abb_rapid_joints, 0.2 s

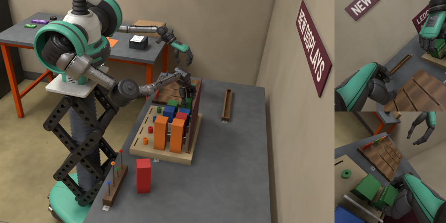R joints 55 -2 -71 64 59 -58 -39, 460 178 895, 19 -9 -98, -3 99 -9, 47, tips 15 15 124, 21 77 125, 4 77 125, -13 76 121, -27 74 109. L joints -36 49 36 116 72 -46 -18, 398 438 981, 24 -5 -97, -95 20 -24, 28, tips 15 -25 124, 21 -68 125, 4 -68 125, -12 -69 122, -28 -71 110. Torso joints 361. Base. Camera 637 -1258 1804, -15 81 -56, 97 22 5
T_ROB_R: MoveAbsJ [55.2,-2.3,-71.1,63.8,59.4,-58.0,-39.1], vmax, fine, tool0;
T_ROB_R: g_MoveTo 47.0;
T_ROB_R: Set_thumb [14.6,15.0,124.4];
T_ROB_R: Set_index [21.1,77.2,125.4];
T_ROB_R: Set_middle [4.1,76.8,125.0];
T_ROB_R: Set_ring [-12.8,76.1,121.3];
T_ROB_R: Set_little [-27.5,73.6,109.4];
T_ROB_L: MoveAbsJ [-36.2,49.0,36.0,115.9,72.2,-45.9,-18.4], vmax, fine, tool0;
T_ROB_L: g_MoveTo 28.2;
T_ROB_L: Set_thumb [15.0,-25.0,124.1];
T_ROB_L: Set_index [20.9,-68.2,125.4];
T_ROB_L: Set_middle [4.2,-68.0,125.4];
T_ROB_L: Set_ring [-12.3,-68.6,122.0];
T_ROB_L: Set_little [-27.8,-70.7,109.6];
Set_torso [360.9];
Set_base [0.0,0.0,0.0];

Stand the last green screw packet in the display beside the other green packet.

T_ROB_R: MoveAbsJ [56.4,-1.9,-72.6,62.6,62.7,-57.4,-41.9], vmax, fine, tool0;
T_ROB_R: g_MoveTo 32.1;
T_ROB_R: Set_thumb [15.4,37.1,120.4];
T_ROB_R: Set_index [20.8,64.1,123.4];
T_ROB_R: Set_middle [4.1,70.8,123.8];
T_ROB_R: Set_ring [-12.9,74.1,121.0];
T_ROB_R: Set_little [-27.4,73.5,109.4];
T_ROB_L: MoveAbsJ [-36.3,49.0,35.9,115.8,72.1,-45.8,-18.5], vmax, fine, tool0;
T_ROB_L: g_MoveTo 28.1;
T_ROB_L: Set_thumb [15.5,-25.0,124.2];
T_ROB_L: Set_index [20.9,-68.1,125.4];
T_ROB_L: Set_middle [4.2,-68.1,125.7];
T_ROB_L: Set_ring [-12.3,-68.7,122.0];
T_ROB_L: Set_little [-27.8,-70.9,109.6];
Set_torso [361.9];
Set_base [0.0,0.2,0.0];
